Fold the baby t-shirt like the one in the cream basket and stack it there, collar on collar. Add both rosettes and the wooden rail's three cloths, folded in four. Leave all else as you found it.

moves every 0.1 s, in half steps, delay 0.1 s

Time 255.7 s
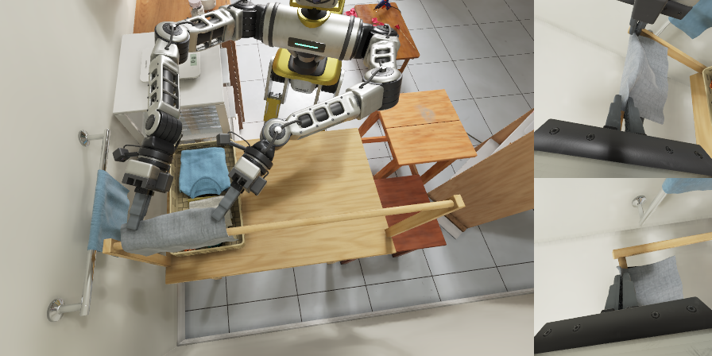C567 R435634277477524406497597525002e440628400 L477635282444520420497597526008e572625359

hold
R503490509506498499504 L503490509506498499497
R503478517514496500500 L505480517514496500500
R505466527522494500500 L509468528520496501497
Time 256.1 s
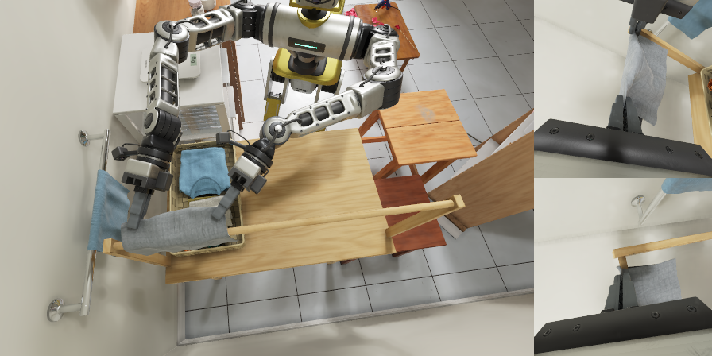C567 R435633278478527406497596528002e440627401 L477633283445522420497596529003e572624360

R512464537527492499500 L514466535526496501500
R520464550527496497500 L521464544527498497500
R524466561525500494500 L526466549525500494504
R529472568523502494500 L530472548524500492500e526464515
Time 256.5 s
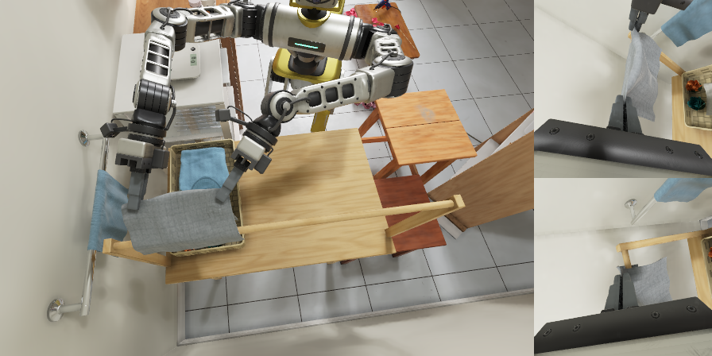C567 R438626287482544412497589545002e440620404 L481626292446537424497589546003e575617362

R532480573521502494500 L533480546522500492500
R534490571521506494500 L535490543520504491500
R535500567520512491500 L536500537518508489500
R539510566518516489500 L538508529517512487500
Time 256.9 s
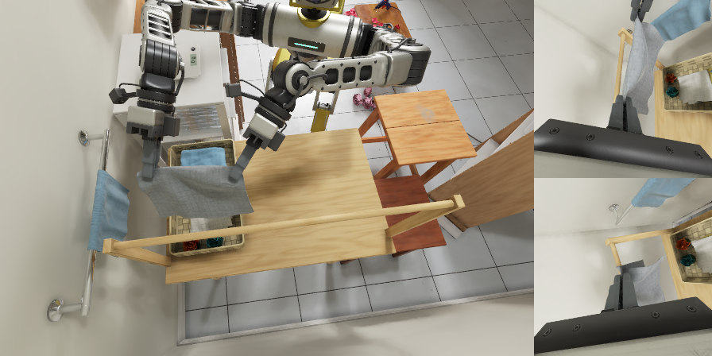C567 R446622302482558421502581559002e438614411 L488622301448551432503581559003e581611364

R539514566516518489500e499474526 L538514527515514486500
R544518564514520490500e504474523 L540520525515516486500
R548522563514520490500e507478517 L542522526515516486500
R548524561516520489500e508482512 L541524523515516486500
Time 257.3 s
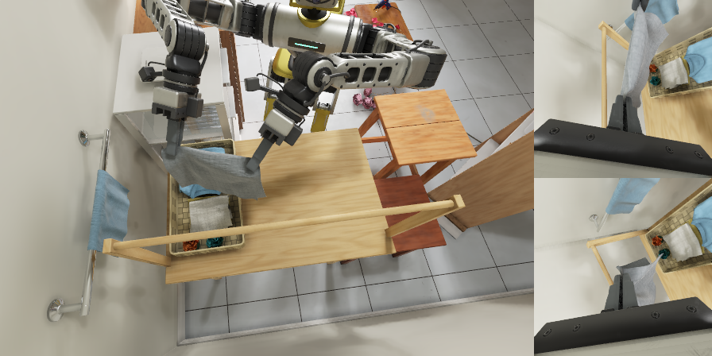C567 R455625317476568430517573566002e437608417 L496626307447564444518573566003e589611363

R548524561516520489500e511482508 L537524523513516486500
R549526559514520490500 L531526522513516486500
R547528557514520490500 L525528521513516486500
R545530557512522488500 L519530520509520485500
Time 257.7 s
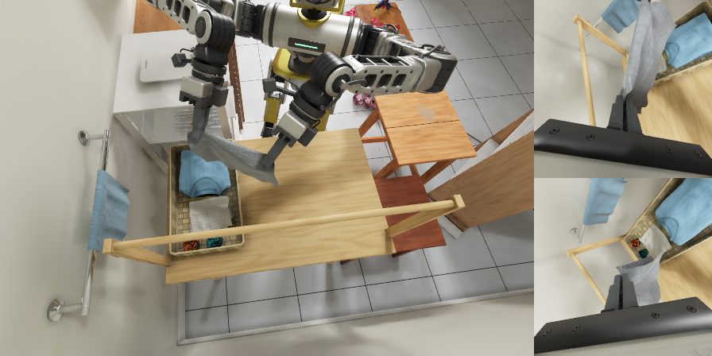C567 R465630330472576442532564569002e439604419 L504631312448574457533564569003e595614362

R545532557508526489500 L517532519505524485500
R545536555506530489500 L515536519503524484500
R545540555508530489500 L513540519502524486500e509512493
R544544552508530489500 L511544516502526486500e509514493
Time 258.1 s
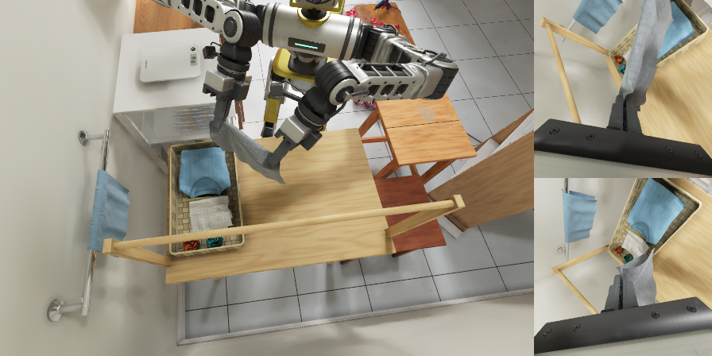C567 R475638342468582453551557564002e442602419 L507638317450581468551557564003e598617360

R544548552506530489500 L511548516502526486500e508520491
R542552550506528489500 L511552516503526484500e505520493
R542554548506528489500 L509554516503526484500
R541556544506530489500e525494484 L507556516500524486500
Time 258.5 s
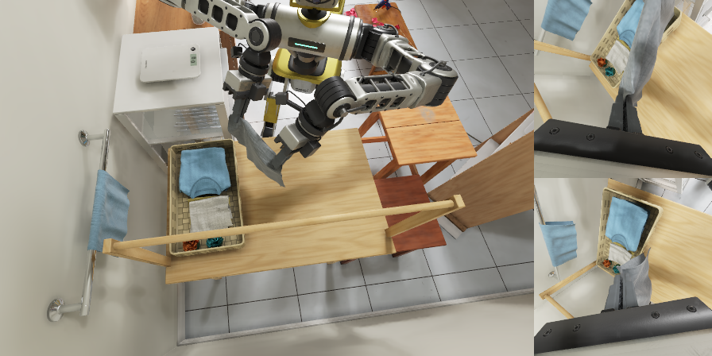C567 R484648353465587464568550554002e445600417 L510649320454586479569549553003e599620359

R540556537506530489500 L506558513500524486500
R537556533506530491500 L504558511500526486500
R534560528504528490500 L498560512500526488500
R532566526502528490500 L492564511497526491500
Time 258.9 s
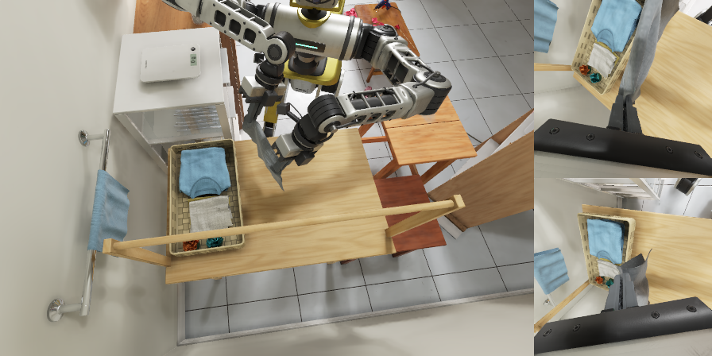C567 R492661361465590475582543539002e451600413 L511661323460591488582541539003e598626356

R530568524501530492500 L488568510495528491500e487526492
R529570519501530492500 L486570508495528491500e485522493
R527570517501528492500 L486568508497526491500
R524558516501522492500 L489558506497520493500
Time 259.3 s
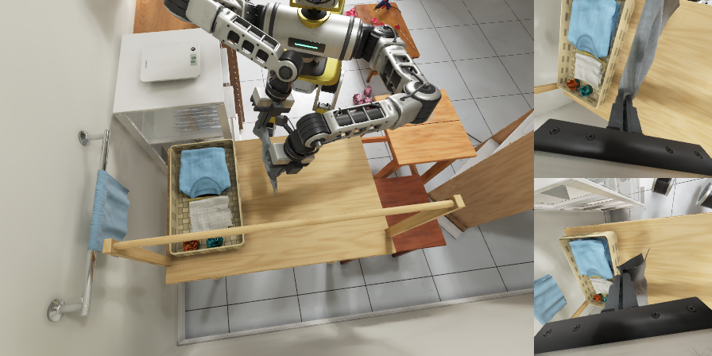C567 R499675366466592483590537521002e456602407 L508676325464593494591536520003e596631354

R516540513501516494500 L493542503499514496500
R509520506 L496520501498508498500
hold
R500500500
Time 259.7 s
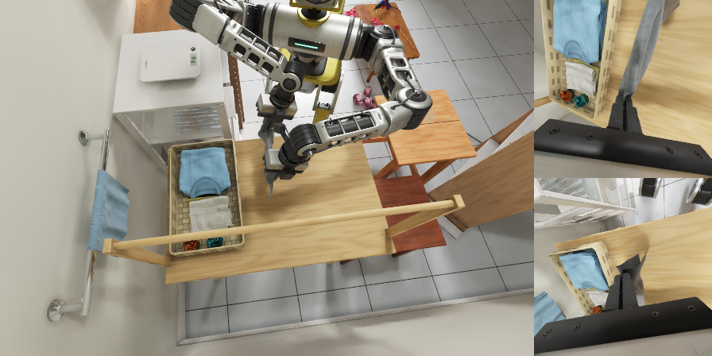C567 R502683368467594487593534512002e458605402 L507684326466594496593534512003e593636353

hold
hold
R500500500500502500500
hold
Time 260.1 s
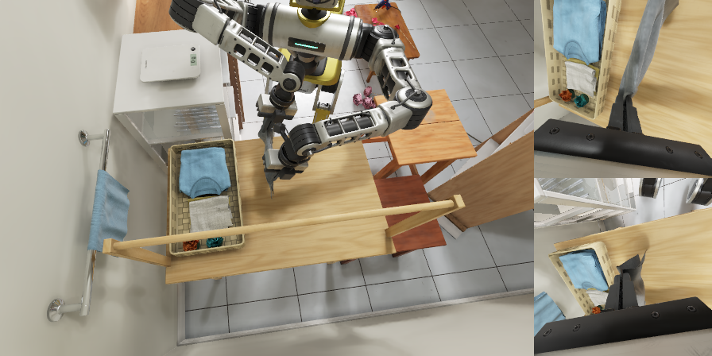C567 R502683368467594487593534512002e458605402 L507683326466594496593534512003e593636353

hold
hold
hold
hold
